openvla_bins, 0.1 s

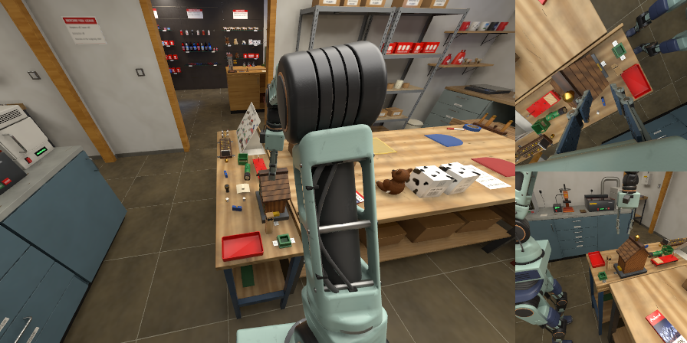R 59 -2 693, 0 78 63, -15 62 -77, 44. Base. Camera 738, 0 -78 -62

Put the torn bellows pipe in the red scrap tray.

127 137 126 129 104 109 82 128 128 128
